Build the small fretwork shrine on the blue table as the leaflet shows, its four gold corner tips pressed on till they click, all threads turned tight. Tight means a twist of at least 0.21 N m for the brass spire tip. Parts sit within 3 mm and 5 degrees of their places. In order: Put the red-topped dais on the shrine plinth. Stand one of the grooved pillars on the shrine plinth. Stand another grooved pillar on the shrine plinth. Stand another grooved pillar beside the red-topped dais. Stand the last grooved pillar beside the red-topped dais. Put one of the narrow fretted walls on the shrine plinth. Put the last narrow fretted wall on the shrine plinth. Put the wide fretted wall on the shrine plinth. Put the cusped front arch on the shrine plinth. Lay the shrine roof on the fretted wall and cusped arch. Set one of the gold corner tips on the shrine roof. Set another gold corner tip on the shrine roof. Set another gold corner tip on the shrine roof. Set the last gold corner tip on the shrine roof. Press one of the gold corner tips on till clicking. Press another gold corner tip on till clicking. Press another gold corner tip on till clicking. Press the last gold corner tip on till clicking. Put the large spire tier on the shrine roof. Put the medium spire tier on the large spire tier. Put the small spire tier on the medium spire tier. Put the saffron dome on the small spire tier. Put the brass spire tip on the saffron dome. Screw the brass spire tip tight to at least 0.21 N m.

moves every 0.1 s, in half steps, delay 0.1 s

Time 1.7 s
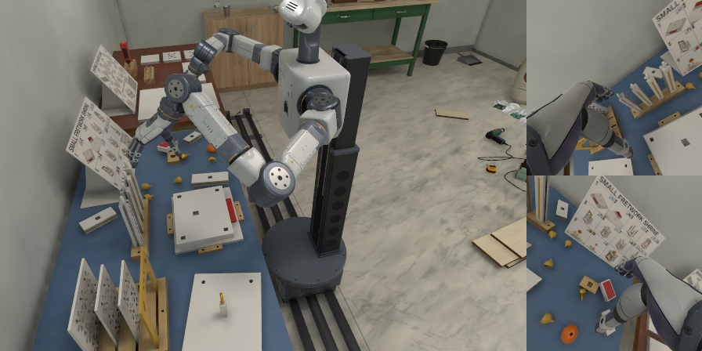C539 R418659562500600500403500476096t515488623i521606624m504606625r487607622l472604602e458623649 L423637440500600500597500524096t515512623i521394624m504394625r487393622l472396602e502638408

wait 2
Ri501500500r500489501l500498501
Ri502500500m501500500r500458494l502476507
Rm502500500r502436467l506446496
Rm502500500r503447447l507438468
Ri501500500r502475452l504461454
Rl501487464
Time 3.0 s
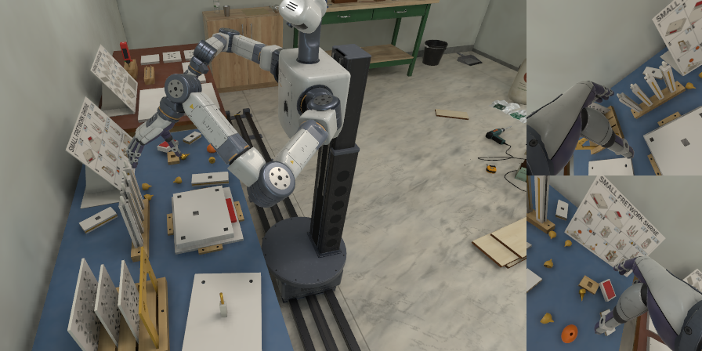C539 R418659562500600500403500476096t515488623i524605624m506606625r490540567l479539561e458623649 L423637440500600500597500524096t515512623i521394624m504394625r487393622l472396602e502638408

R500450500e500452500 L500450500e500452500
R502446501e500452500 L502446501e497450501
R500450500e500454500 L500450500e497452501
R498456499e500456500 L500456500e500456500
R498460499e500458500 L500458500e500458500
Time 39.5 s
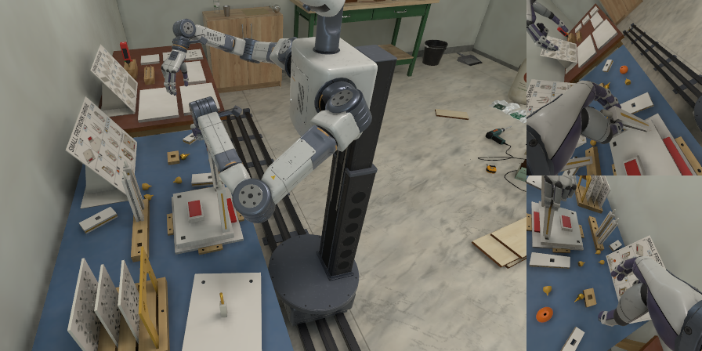C539 R413643567500600500456500410070t516504625i524590626m506589625r490540566l478539560e485628627 L451666493500600499528499404019t513469623i524436625m506434625r490457556l478458550e492647403

L501530498t504472488
L503536497500500500500
L504540495t506471488
hold
hold
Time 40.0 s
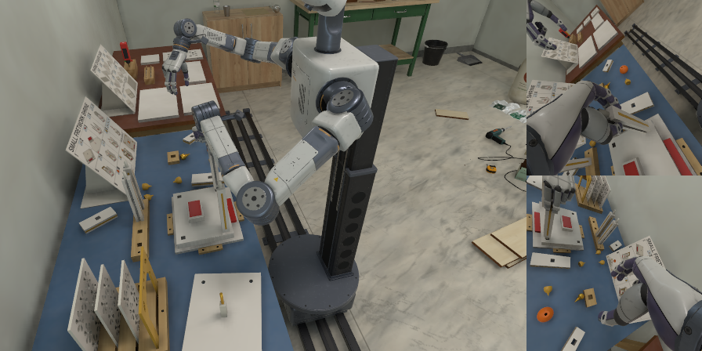C539 R414643567500600500456500410070t516504625i524590626m506589625r490540566l478539560e485628627 L452669494498600501528501404018t512469623i524436624m506435624r490457556l478458550e494649403

hold
hold
L501518496
L499510497
L498496499500500500500
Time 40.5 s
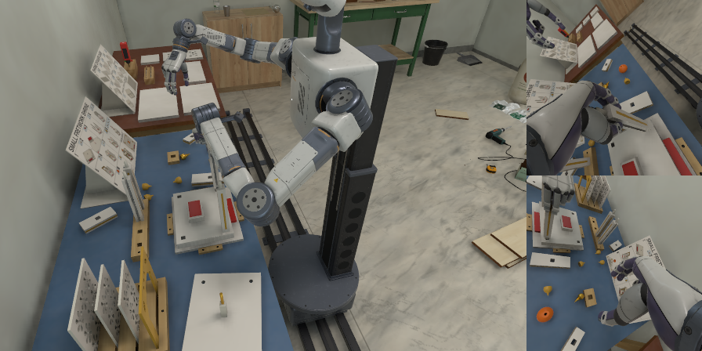C539 R414643567500600500456500410070t516504625i524590626m506589625r490540566l478539560e485628627 L452670493499600500528501404018t513468623i524436624m506435624r490457556l478458550e494650402

L497490501
L499490502
hold
hold
hold
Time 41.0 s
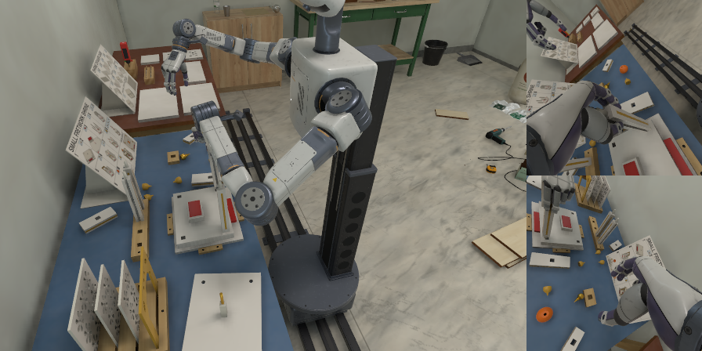C539 R413643567500600500456500410070t516504625i524590626m506589625r490540566l478539560e485628627 L452669494499600500528501404019t514469623i524435625m506435625r490457556l478458550e494649403

L503500497501500504500t503471488m500514494
L506500496502500507500
hold
hold
L500502500499500502500
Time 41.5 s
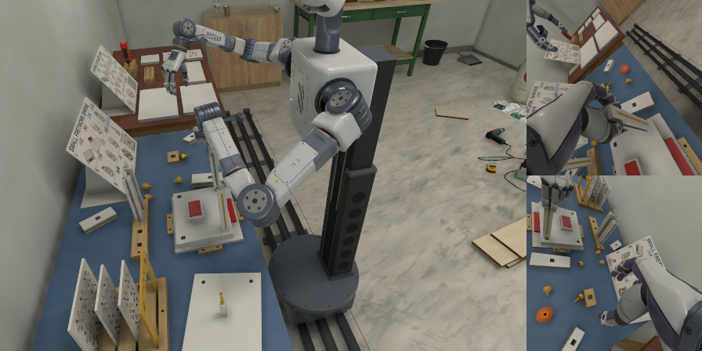C539 R413643567500600500456500410070t516504625i524590626m506589625r490540566l478539560e485628627 L452669493495600501528502404019t514469623i524436625m506435625r490457556l478458550e495649401

L500508500
L500514500
L500518500
L500522500
L501530498
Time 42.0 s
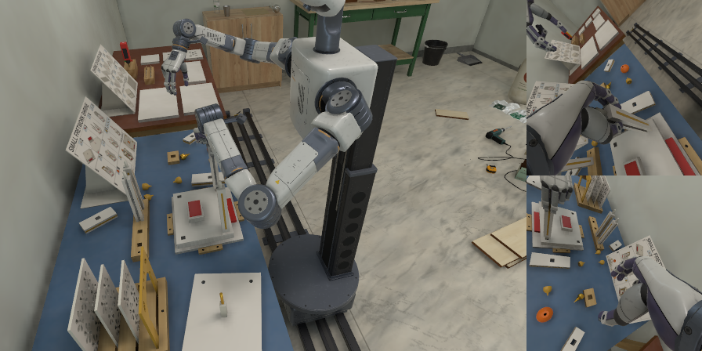C539 R414643567500600500456500410070t516504625i524590626m506589625r490540566l478539560e485628627 L452670493494600501528503404018t513469623i524436625m506435625r490457556l478458550e496650401

L501536498
L499538496
L499538496
hold
hold
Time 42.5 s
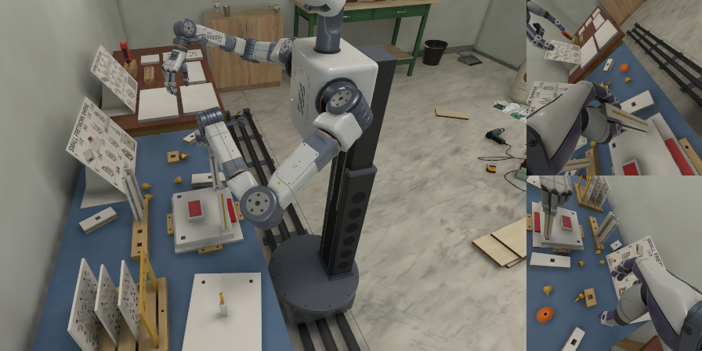C539 R414643568500600500456500410070t516504625i524590626m506589625r490540566l478539560e485628627 L452673493494600502528503404018t511468622i524436625m507434625r490457556l478458550e497651401

hold
L499504497
L498492499500500500500
L498490499
hold
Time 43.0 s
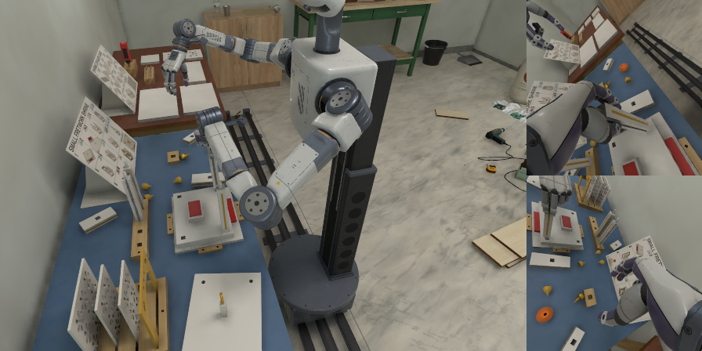C539 R413643567500600500456500410070t516504625i524590626m506589625r490540566l478539560e485628627 L452672493494600501527503404018t511468622i524436625m507434625r490457556l478458550e496651401

hold
hold
hold
L500500500500496500500
L502500501501490503500
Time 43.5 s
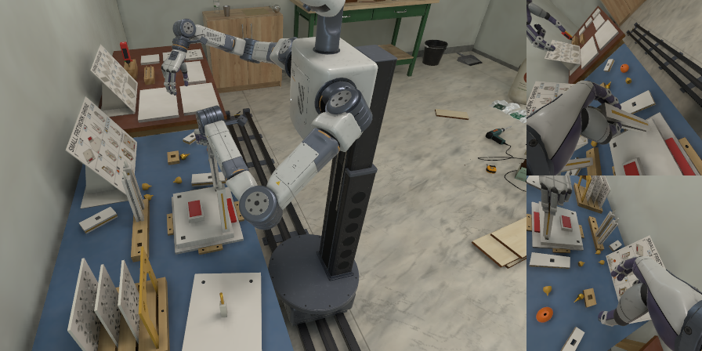C539 R413643567500600500456500410070t516504625i524590626m506589625r490540566l478539560e485628627 L452671493494600502528503404018t511468623i524436625m507434625r490457556l478458550e496651401

L504500501501488503500
L504500501501488503500
L502500501501492503500
hold
L498504499
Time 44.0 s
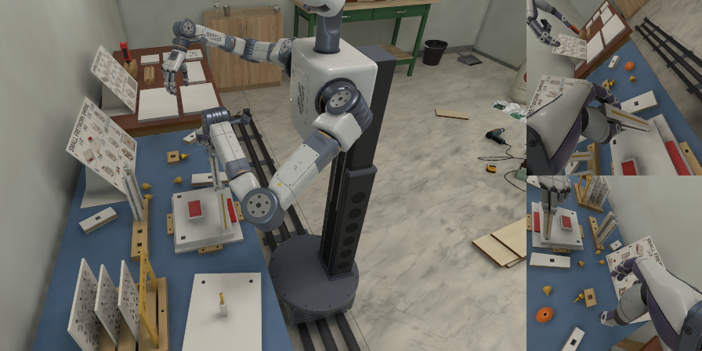C539 R413643567500600500456500410070t516504625i524590626m506589625r490540566l478539560e485628627 L453671494491600502536505407018t511468623i524436625m507434625r490457556l478458550e498652400

L500508500
L501514498
L501518498
L500522500
L500522500
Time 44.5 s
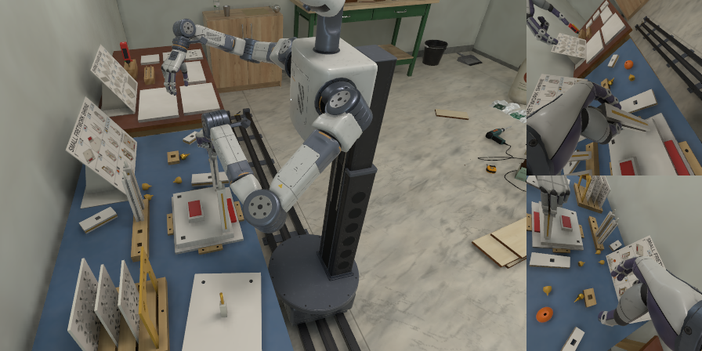C539 R413643567500600500456500410070t516504625i524590626m506589625r490540566l478539560e485628627 L453674493491600502536505407018t511468623i524436625m507434625r490457556l478458550e499653400

L500518500
L500514500
hold
L502504501
hold
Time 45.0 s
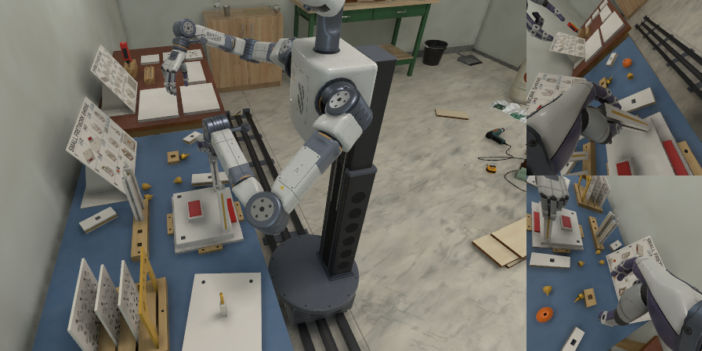C539 R413643567500600500456500410070t516504625i524590626m506589625r490540566l478539560e485628627 L453678493491600502536505407018t511468623i524436625m507434625r490457556l478458550e500655400

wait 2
Lt503485495i499507498m499508497
Lt501500500i500501500m500501500
Lt500502500i500498500m500498500
Lt500504500i500496500m500496500
Lt501510500i500490500m500490500r500501502l500501501
Lt503512501i500489500m500490500r500500504l501502505
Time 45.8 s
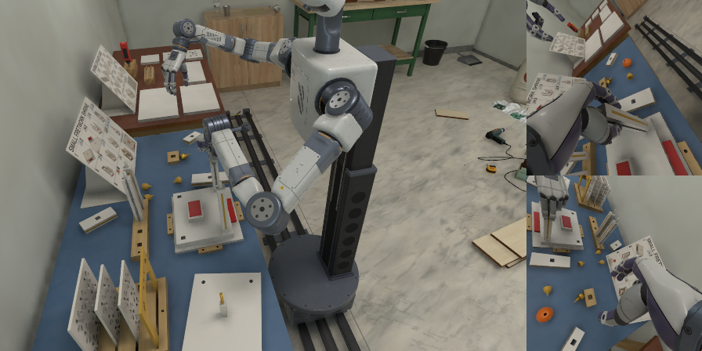C539 R413643567500600500456500410070t516504625i524590626m506589625r490540566l478539560e485628627 L453678493491600502536505407024t510471623i524433625m507431625r490457556l478458550e500655400

Lt504509501i499494500m500495500r500501504l500501504
Lt503504501r500502507l501502504
Lm500502500r500502505l500501504
Lr500501504l501501504
L500492500r500500502
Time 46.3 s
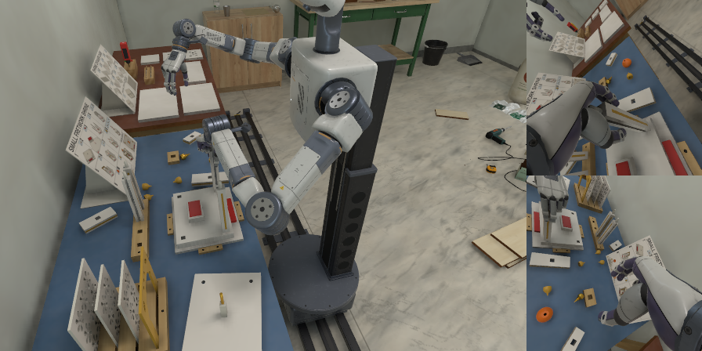C539 R413643567500600500456500410070t516504625i524590626m506589625r490540566l478539560e485628627 L453678493491600502536505407043t514482624i523425625m507424625r490460563l478461556e500655400

L500480500t501500500r500500502l501500502
L502464501
L502450501l500500501
L501436498498496499500t500502500i500498500m500498500
L501424498499488497500
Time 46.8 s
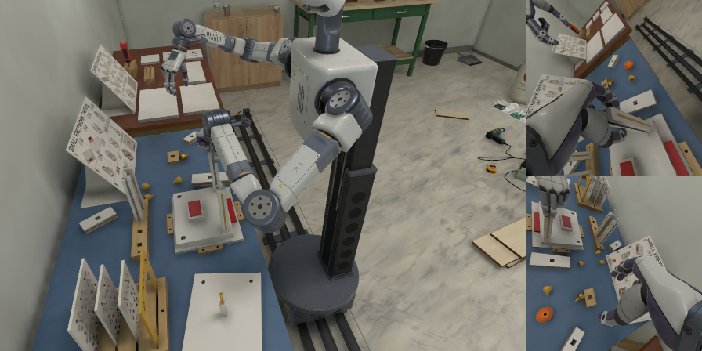C539 R413643567500600500456500410070t516504625i524590626m506589625r490540566l478539560e485628627 L453672493491600502536505407042t515482624i523425625m507425625r490460566l479461559e498653400

L494420498501478498500
L484422497501470498500
L473432493499464497500
L463442489499462497500
L456458487501462498500
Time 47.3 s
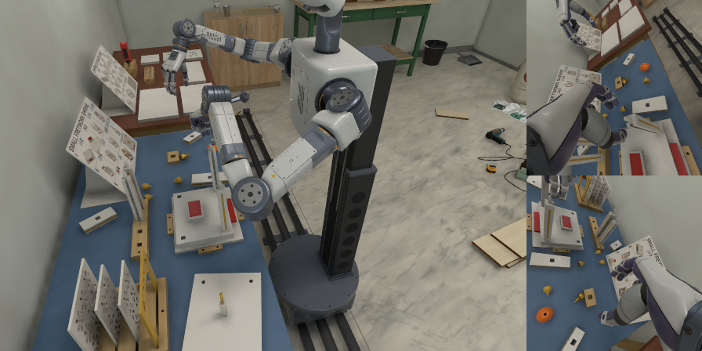C539 R413643567500600500456500410070t516504625i524590626m506589625r490540566l478539560e485628627 L451653492493600500554504416046t515484624i523423625m507423625r490460566l478461560e491643402

L447472481501462498500
L440486479501462498500
L433496479499462497500
L428504477501460498500
L424510475500460500500
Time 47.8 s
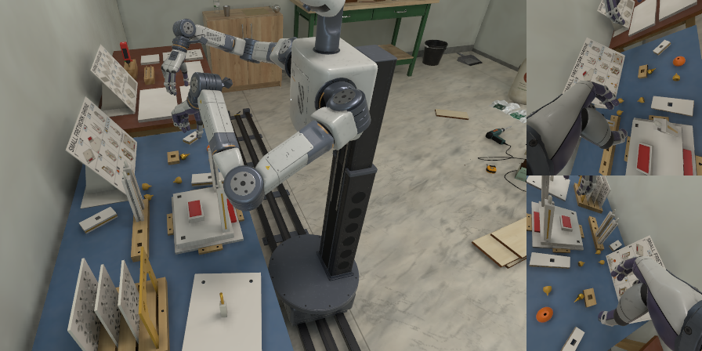C539 R413643567500600500456500410070t516504625i524590626m506589625r490540566l478539560e485628627 L437646488495600498579503438046t515484624i523423625m507423625r490460566l479461560e486638405

L422514475500462500500
L422516475500462500500
L423516473501462498500
L423516473501462498500
L422516475500462500500
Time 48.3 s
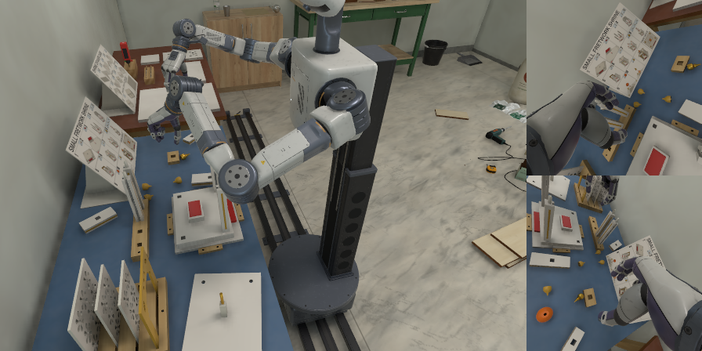C539 R413643567500600500456500410070t516504625i524590626m506589625r490540566l478539560e485628627 L418650481498600498595501468046t515484624i523423625m507423625r490460566l479461560e483636410

L422516475502462501500e482484528
L422514475502462501500
L421514472502462501500
L422516475502462501500
L420518474502460501500
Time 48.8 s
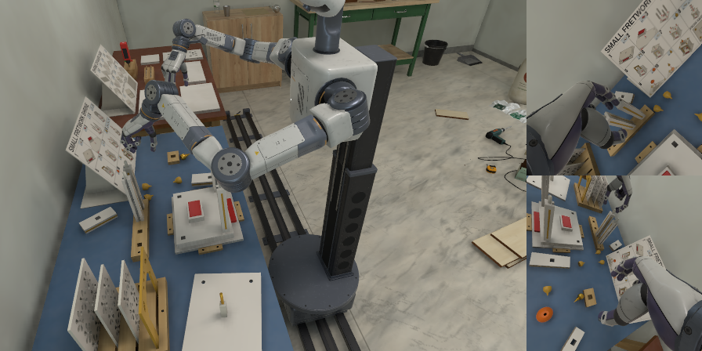C539 R413643567500600500456500410070t516504625i524590626m506589625r490540566l478539560e485628627 L398654474500600499600500501046t515484624i523423625m507423625r490460566l479461560e478633418

L433526479500466500500
L454536486499478502500
L479534495499490502500
L492520497
hold
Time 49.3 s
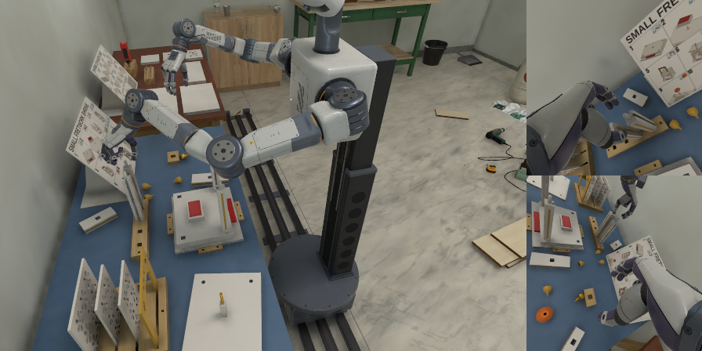C539 R413643568500600500456500410070t516504625i524590626m506589625r490540566l478539560e485628627 L384661469501600500597499525046t515484624i523423625m507423625r490460566l479461560e474631428

hold
hold
L498516506t500499500i500499500
L499530510t501493499i500502500m499503499r500500499l500500499
L498548512t500498500m500503500r500501500l501500500
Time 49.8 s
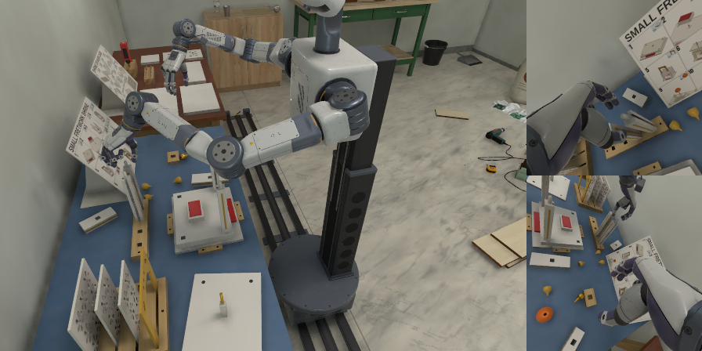C539 R413643567500600500456500410070t516504625i524590626m506589625r490540566l478539560e485628627 L384663470500600500597500525046t515483624i523422625m507423625r490460566l478461560e474632429

L499556510502498501500t501493499i500504500m500504499r500500499l501500499
L498550506t500498501m500503501r500500501l500500501
L499536502t500491501i500511501m500511501
L500518500t499491501i500511501m500511501
Lt500496500i500506500m500502499r500500499
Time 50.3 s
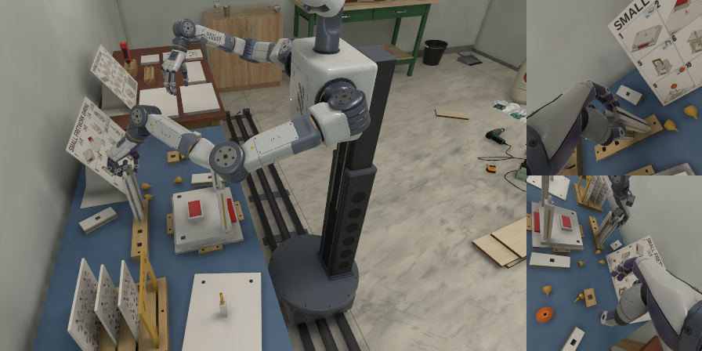C539 R413643567500600500456500410070t516504625i524590626m506589625r490540566l478539560e485628627 L383674472500600501597500526029t515475624i524430626m506431626r490460567l478461560e476637431

Lt501485496i499506498m499507497r500500498l501499498
Lt502475491i499510496m499512495r500500497
Lt503468487i498515495m499516494r500500497l501499497
Lm500516493r500500497l501500497
Lt503469487i498516494m500517493r500500497
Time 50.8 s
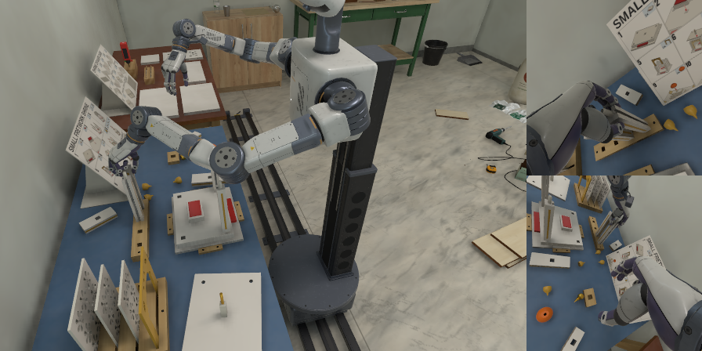C539 R413643567500600500456500410070t516504625i524590626m506589625r490540566l478539560e485628627 L383674472500600501597500526020t515470624i523434625m506435625r490460564l479460557e476638431

Lr500500497l500500498
Lr500500497l500500498
hold
Li498515495r500499497l500499498
hold
Lr500499498l500499498
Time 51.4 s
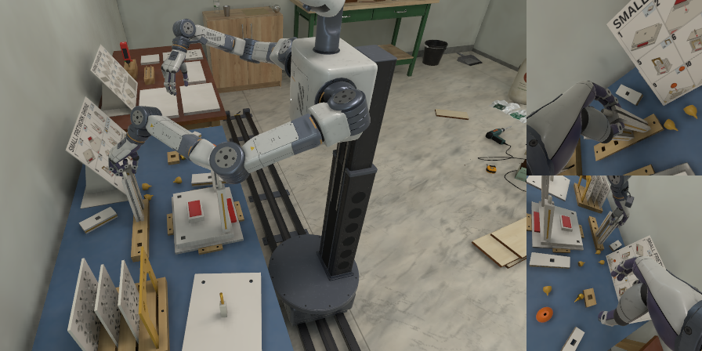C539 R413643567500600500456500410070t516504625i524590626m506589625r490540566l478539560e485628627 L383674471500600501597500526020t515470624i524435625m508435625r490459559l479460553e476638431

L500492500
L500482500m498517493r500499498l500499498
L500464500500502500500e494478494
L500446500e492470493
L500422500500508500500t504469487r499498499e491460488
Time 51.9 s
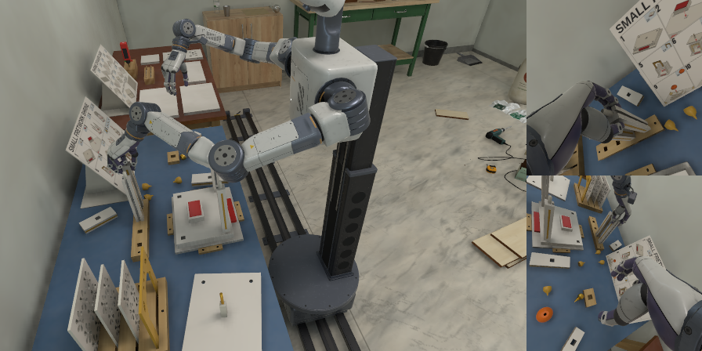C539 R413643567500600500456500410070t516504625i524590626m506589625r490540566l478539560e485628627 L383670472500600501597500525020t515470624i524435625m507435625r490458556l478458551e475636431

L500402500500518500500
L498386499500526500500
L500384500500528500500
L500384500500528500500
L501386498500530500500
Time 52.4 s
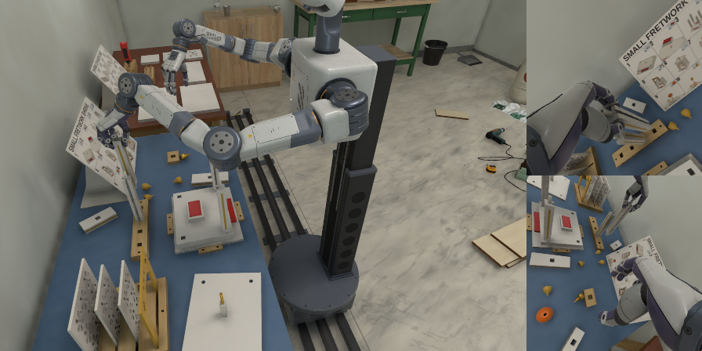C539 R413643567500600500456500410070t516504625i524590626m506589625r490540566l478539560e485628627 L383644472500600501600500508020t516470624i524435625m507435625r490457556l478458551e473624428

L506386496500532500500
L512390489500534500500
L524400481500536500500
L533420471500538500500e508460467
Re498498499 L546444461501540498500
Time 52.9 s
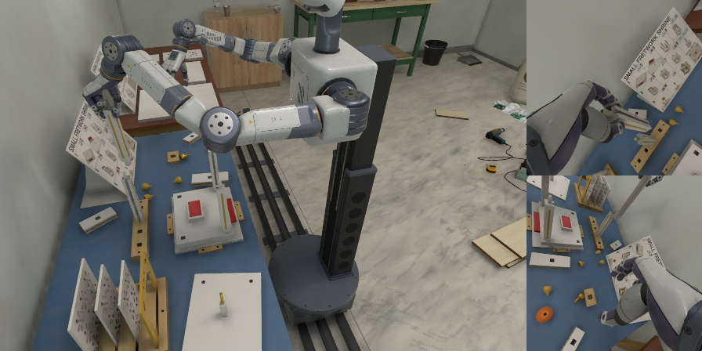C539 R413643568500600500456500410070t516504625i524590626m506589625r490540566l478539560e485628627 L387617469500600500598500478020t516470624i524435625m507435625r490457556l478458551e472609427

L556466450501540498500
L567490443501540498500
L575514437500540500500
L578532434501540498500
L579544432501538498500
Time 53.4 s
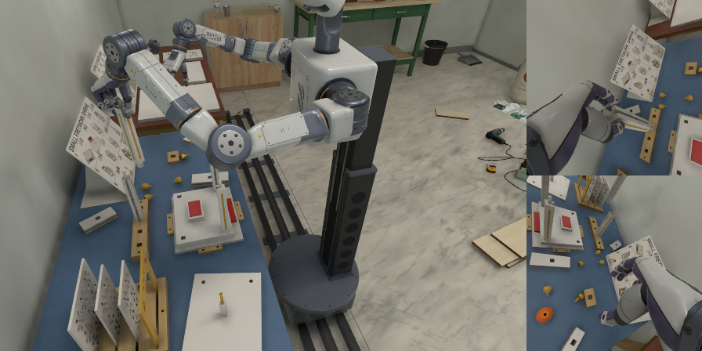C539 R413643567500600500456500410070t516504625i524590626m506589625r490540566l478539560e485628627 L402612456499600500584500446020t516470624i524435625m507435625r490457556l478458551e477611411

L576556436501536498500
L573566439501536498500
L569578444501538496500
L560586449501538496500
L551596457501538498500
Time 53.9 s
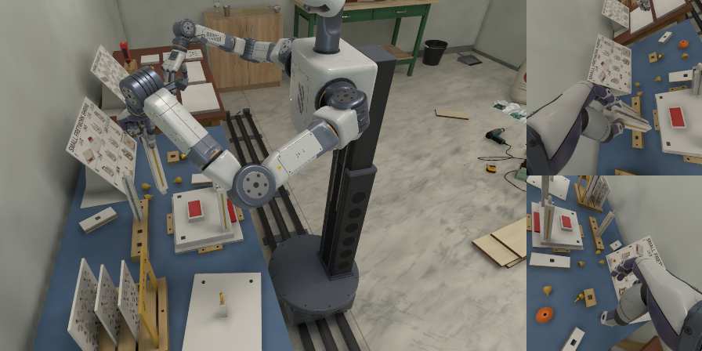C539 R413643567500600500456500410070t516504625i524590626m506589625r490540566l478539560e485628627 L421628441500600500562500422020t516470624i524435625m507435625r490457556l478458551e490627394

L542602466499536497500
L532608475499534497500
L523610483501534498500
L514602490500530500500
L506582494500522500500
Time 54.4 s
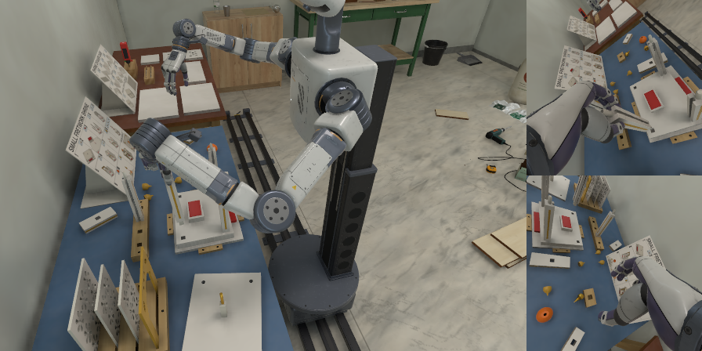C539 R413643567500600500456500410070t516504625i524590626m506589625r490540566l478539560e485628627 L430654433501600500535500406020t516470624i524435625m507435625r490457556l478458551e502642388

L503552499500512500500
L500524500
hold
hold
hold
L494502500
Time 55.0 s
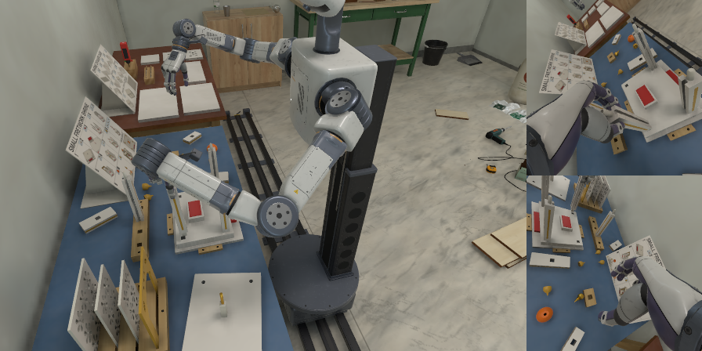C539 R413643567500600500456500410070t516504625i524590626m506589625r490540566l478539560e485628627 L430663433501600500528500404020t516470624i524435625m507435625r490457556l478458551e505647389

L488506498
L490506499
hold
L498504499
L500508500t502468487i498514496m498517492
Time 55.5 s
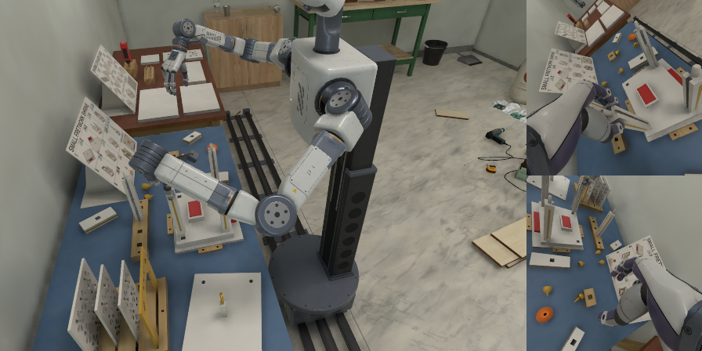C539 R413643567500600500456500410070t516504625i524590626m506589625r490540566l478539560e485628627 L428664433501600500528500404020t516470624i524435625m507435625r490457556l478458551e504646390

L500514500
L500516500
L500518500
L500520500500502500500
L504528501497504501500
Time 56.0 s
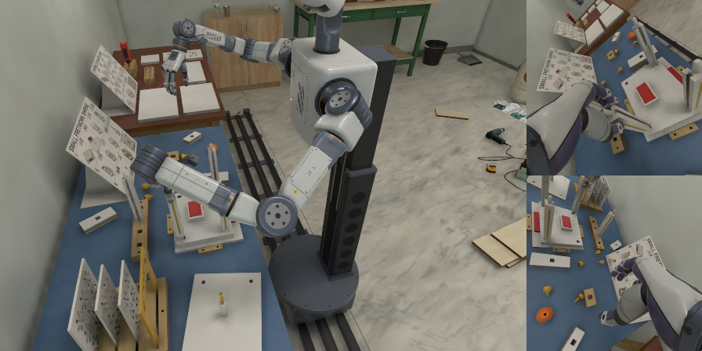C539 R413643567500600500456500410070t516504625i524590626m506589625r490540566l478539560e485628627 L428667433500600500528500404020t516470624i524435625m505435625r490457556l478458551e504648390

L506536500497506501500
L509540499497506501500i498515495m500516494
L507544498500504500500
L503528499500504500500
L501518498500502500500
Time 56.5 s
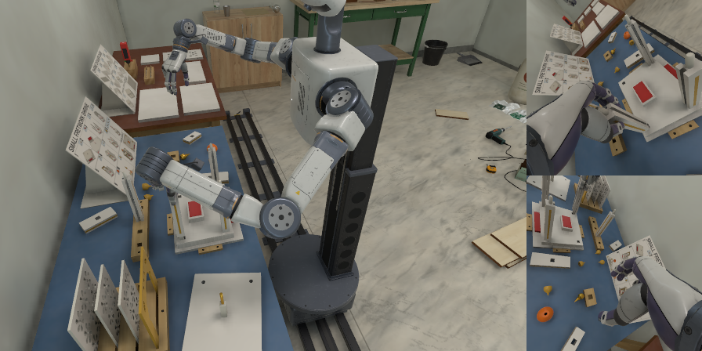C539 R414643568500600500456500410070t516504625i524590626m506589625r490540566l478539560e485628627 L430671433498600499524500403020t515470624i524435625m505435625r490457556l478458551e506650390

hold
Lt505469487m500516493
hold
L499506497
L500494500
